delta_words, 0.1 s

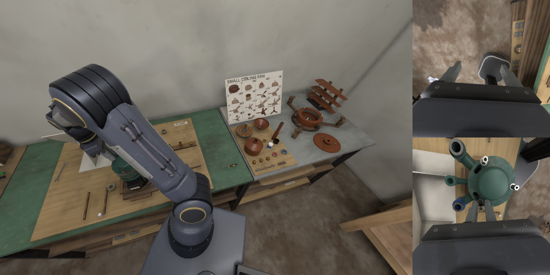R -399 553 338, 17 98 -3, 45 -11 -88, 16. L -544 468 -355, 1 100 1, -3 -1 100, 92. Base. Head -76 52. Camera 792, 0 78 62, 100 0 0

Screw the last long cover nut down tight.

R right 1 away 1 tipnear 5 ccw 27 tipleft 1 L right 0 B500500500
